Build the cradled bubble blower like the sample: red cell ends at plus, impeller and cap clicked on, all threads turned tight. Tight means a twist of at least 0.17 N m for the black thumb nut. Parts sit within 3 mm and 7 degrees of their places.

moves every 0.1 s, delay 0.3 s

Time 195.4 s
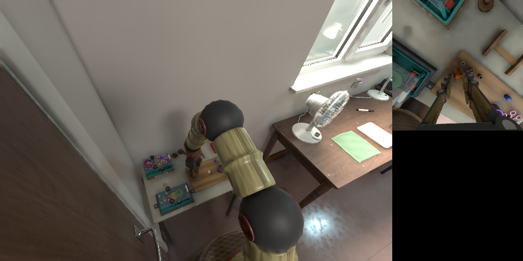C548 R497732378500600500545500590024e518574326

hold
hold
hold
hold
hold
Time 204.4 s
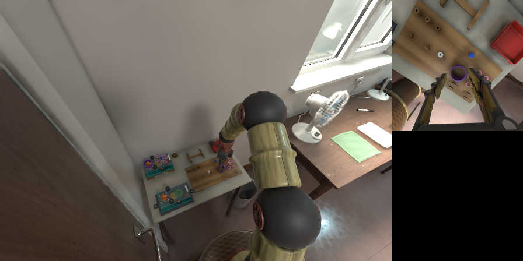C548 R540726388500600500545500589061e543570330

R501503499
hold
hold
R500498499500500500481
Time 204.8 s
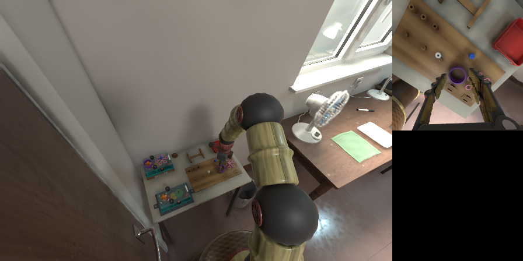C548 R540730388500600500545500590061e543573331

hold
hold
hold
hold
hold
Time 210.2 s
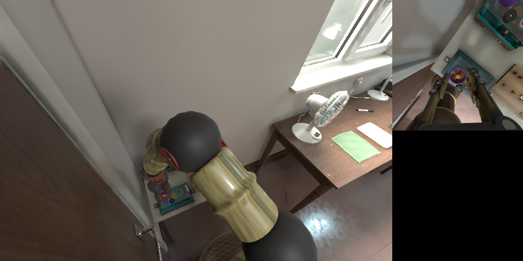C547 R459715337500600500545500589047e501558298

R501500499500500500510
hold
hold
hold
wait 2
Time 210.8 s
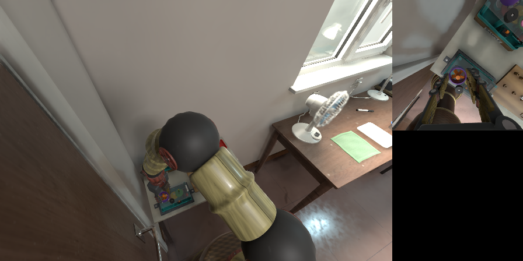C547 R459716337500600500545500590047e500559298

hold
hold
hold
hold
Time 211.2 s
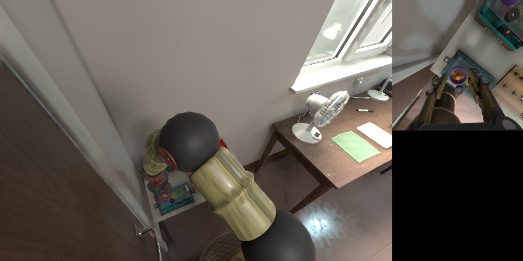C547 R459717337500600500545500590058e500559298

hold
hold
R502498499
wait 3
R505488502
R510478506501500500469
R522476515501498500500
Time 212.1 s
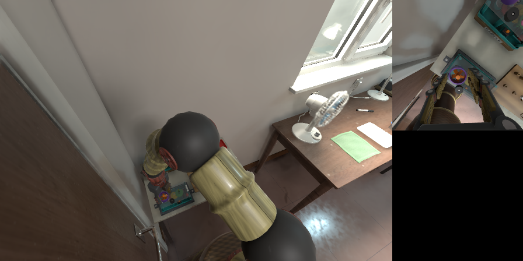C547 R459717337500600500545500589058e500559298

R534482523500496500500
R542490529499494500500
R544498531500494500500
R545504531500493499500
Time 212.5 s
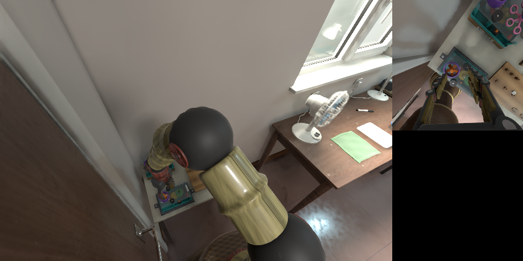C547 R466709342500600500543500590058e505555297

R545505531501492499500
R545505531501491499500
R545505531501491499500
R545505531500492499500
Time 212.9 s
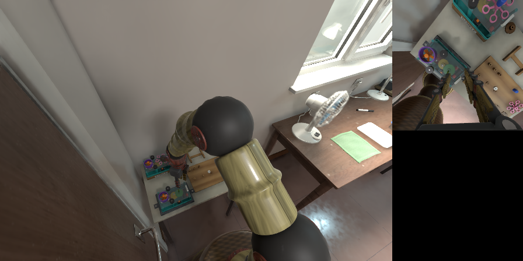C547 R486710356499600499533501595029e517554305

R545506531500492500500
R544508531501492500500
R543512530501493499500
R538520526501494499500
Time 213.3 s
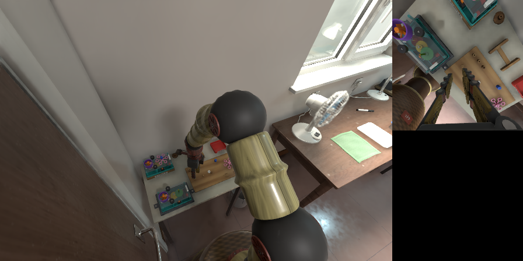C547 R504712370499600499521501598027e525557314

R532526522501496499500
R520525513501498499500
R509519505
R502510500
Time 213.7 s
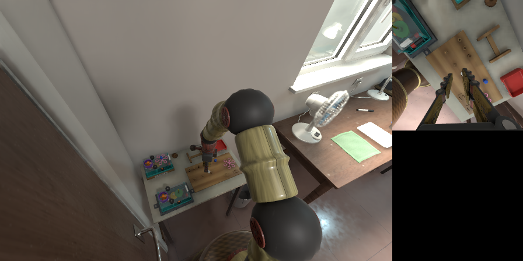C547 R518719380499600499513501599027e531562321

hold
hold
R501499499
hold
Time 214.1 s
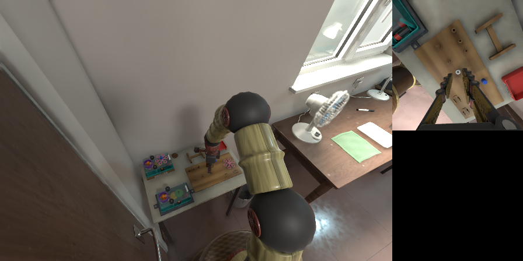C548 R521726383500600500512500599027e532568327

hold
R501505500
R501512499
R501515498
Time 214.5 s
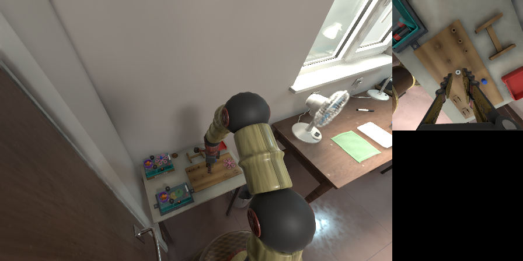C547 R521726383500600500512500599027e532569327

R501514499
R501510499
R501507499
hold
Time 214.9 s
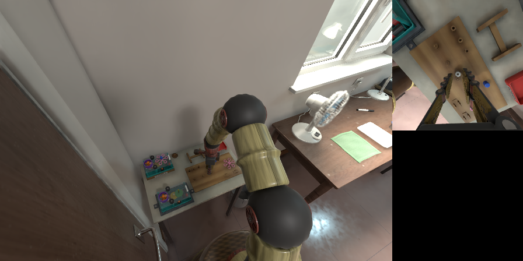C548 R521731383500600500512500599027e532572329

R501500499
hold
R501498499500500500473
hold
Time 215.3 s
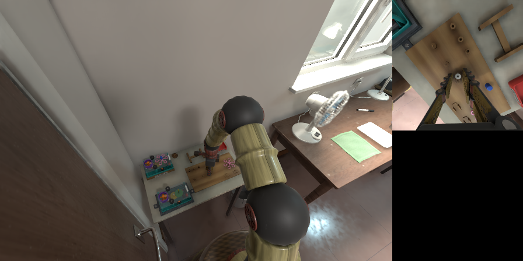C548 R521734383500600500512500599027e531574331

hold
hold
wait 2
R501499499
hold
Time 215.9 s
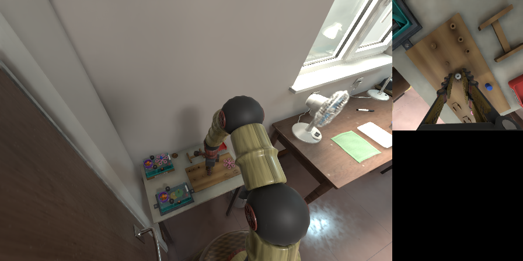C548 R521734383500600500512500599019e531574331

hold
hold
hold
hold
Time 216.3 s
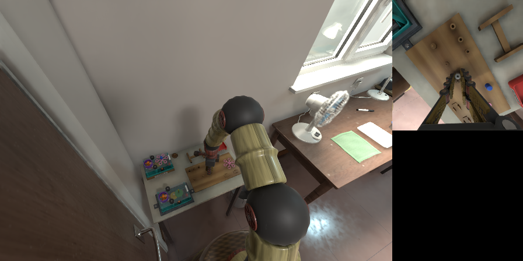C547 R521734383500600500512500599013e531574331

R498488496
R493477492
R482470483
R471471473
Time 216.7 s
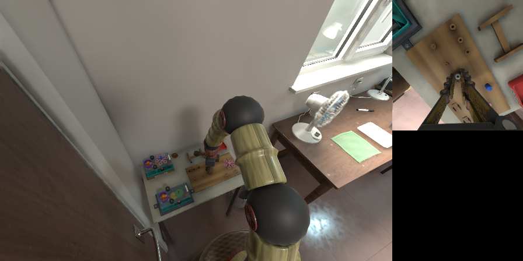C548 R521734382500600500512500599012e531573330

R464474468
R462477467
R462479467
R463480467
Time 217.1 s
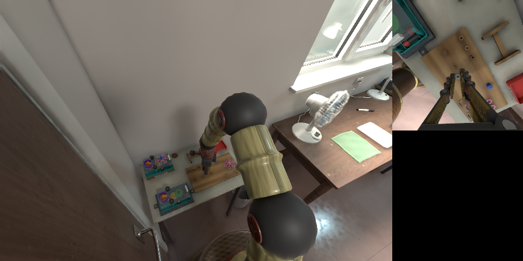C548 R514724376501600501512499599012e528566322

R463480466
R462481465
R462483466
R465487468
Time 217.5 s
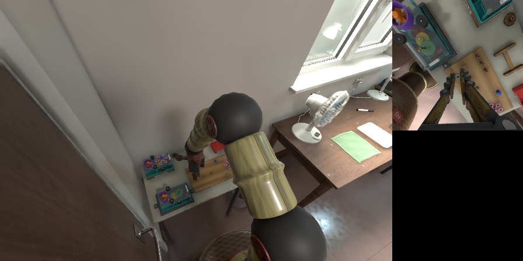C547 R496715361501600501512499599012e519556308

R474494477
R484501485
R493503493
R499501498500500501500
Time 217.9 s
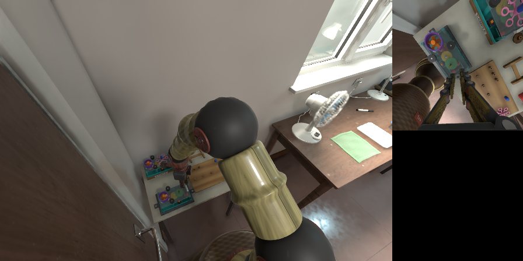C547 R481709348501600501512499599012e514552299

hold
hold
R501501499
R501505500
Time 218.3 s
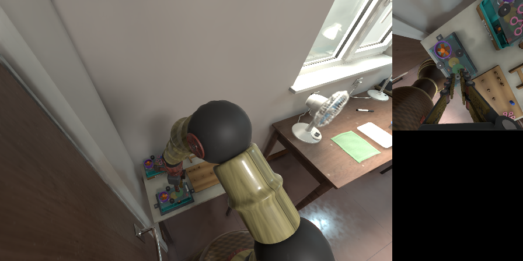C547 R478710345500600500512500599012e513553299

R501507500
R501508500
R501512499
R501516499
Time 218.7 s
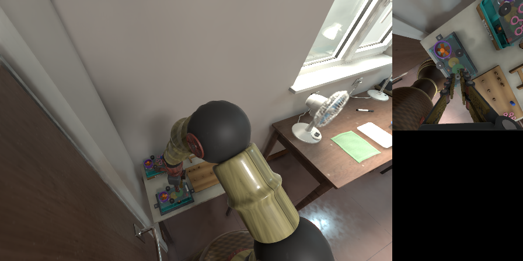C547 R478712345500600500512500599012e512554301

R501515499
R501511499
hold
R502500499
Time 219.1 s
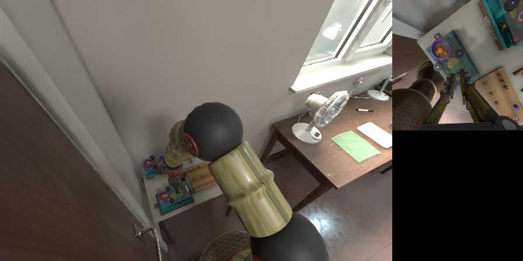C547 R478718345500600500512500599012e509558304

hold
hold
R501499499
R501497499500500500510
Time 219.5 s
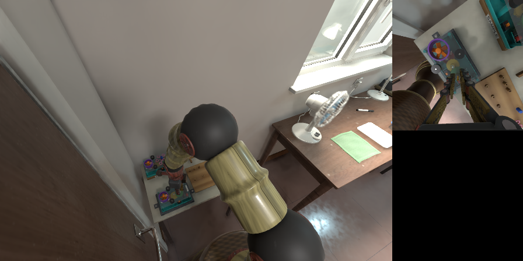C547 R478720345500600500512500599012e509559304

hold
hold
hold
hold
hold
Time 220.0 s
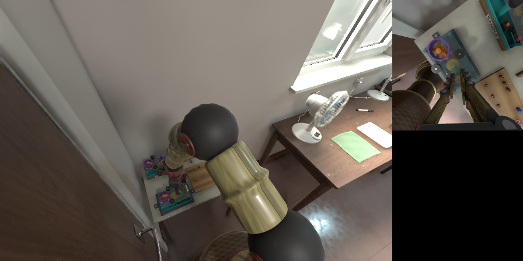C547 R478719345500600500512500599015e509559304

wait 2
R502487500
R505475502500499500505
R512464507500498500500
R522464513500497500500
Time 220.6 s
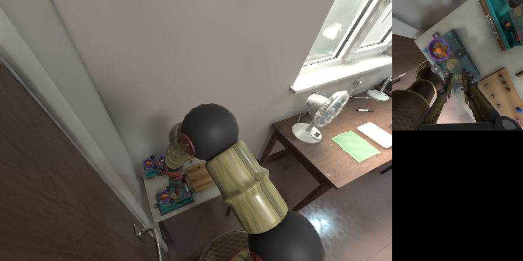C547 R478719345500600500512500599023e510558303

R532473521500496500500
R540487526500494500500
R543500528500492500500
R543506529500491500500
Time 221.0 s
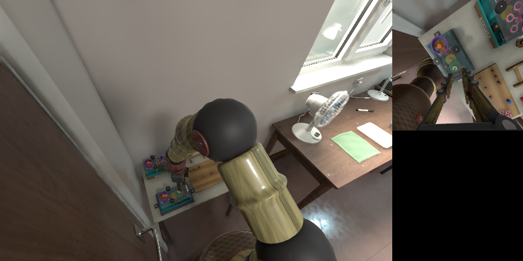C547 R485706350500600500509500600028e519550299

R543510528500491499500
R544510528500491499500
R544510528501490499500
R544510528501490499500
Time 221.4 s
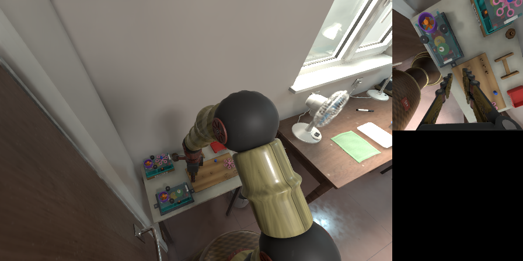C547 R502706361499600499497501600028e526552306

R544511528501490499500
R544511528501490500500
R543511528501490500500
R543511529501491499500
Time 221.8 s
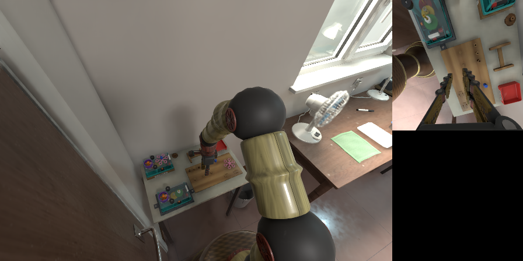C547 R517710372499600499485501599028e532556313

R544512528501491499500
R543513527501492499500
R540515526501493499500
R535517524501494499500
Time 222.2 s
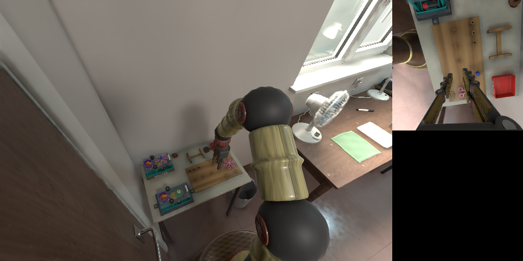C547 R537716385499600500470500595028e543563324

R525517516500496500500
R514514508
R505507502501499499500
hold
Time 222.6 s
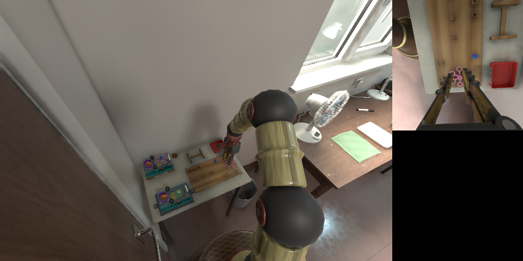C548 R551722395499600500462500592028e549570330

hold
R499499499
hold
hold
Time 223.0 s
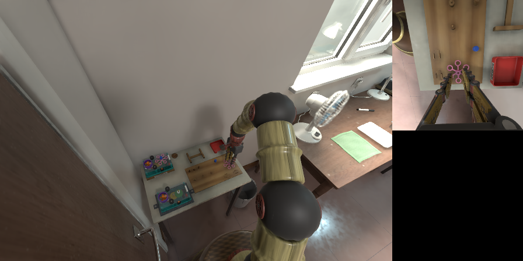C548 R555726397500600500460500592028e551573333

hold
R499499499
hold
hold
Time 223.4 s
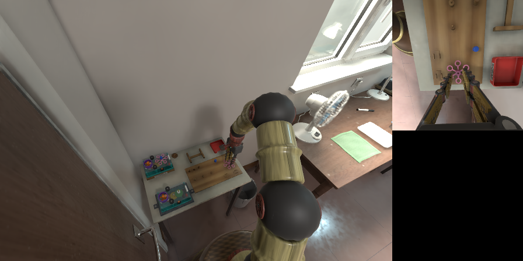C548 R554726397500600500460500592028e551573333

hold
R500506500
R500513500500501500500
R500515499
R500510499
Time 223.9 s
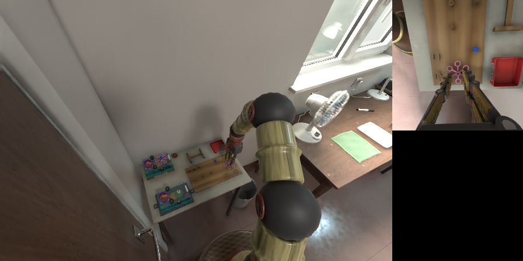C548 R554726397500600500460500592027e551574333

R500504499
hold
hold
R500499499500500500472
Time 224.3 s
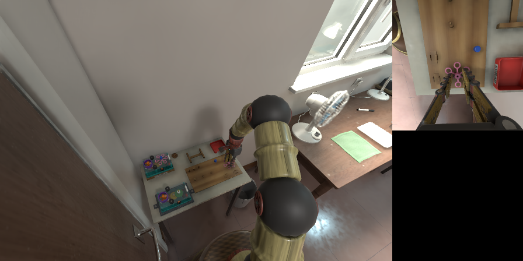C548 R554732397500600500461500592028e551578336

hold
hold
hold
hold
hold
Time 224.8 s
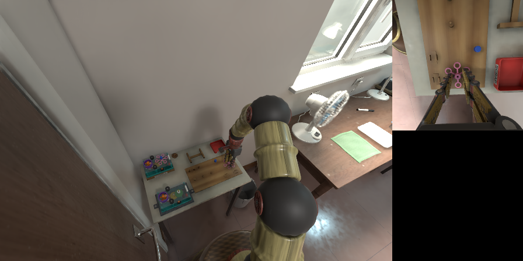C548 R554732397500600500461500592028e551578336

hold
hold
hold
hold
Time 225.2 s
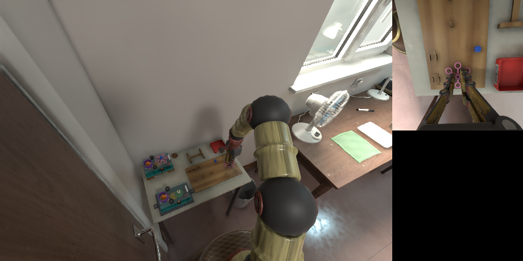C548 R554733397500600500461500592014e551578336

hold
hold
hold
hold
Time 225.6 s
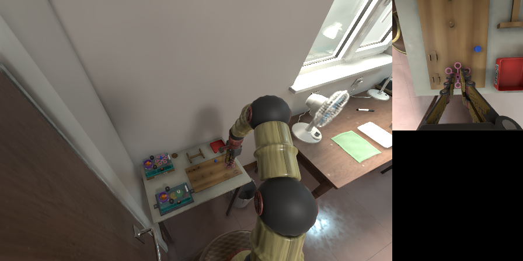C548 R554733397500600500461500592013e551578336

R500498498
hold
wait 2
R500488499
R498478498
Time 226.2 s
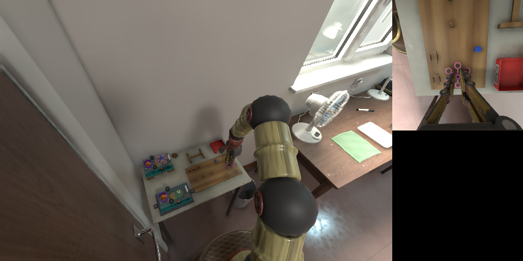C548 R554732397500600500461500592013e551578336

R487470491
R474470480
R462474474
R456481470
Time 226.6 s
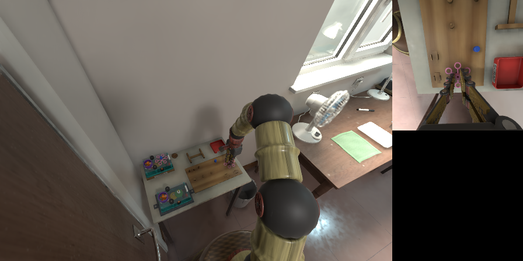C548 R554727397500600500461500592013e550572332

R454487468
R454489468
R454490468
R454490468
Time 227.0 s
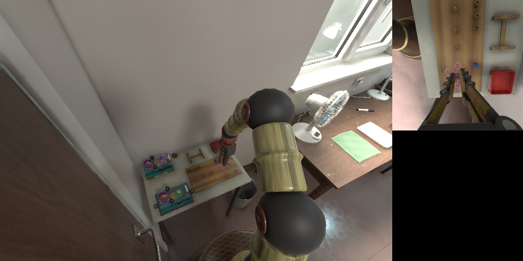C547 R540718388500600501461500592013e543565325

R455490468
R455490468
R454490468
R454490468
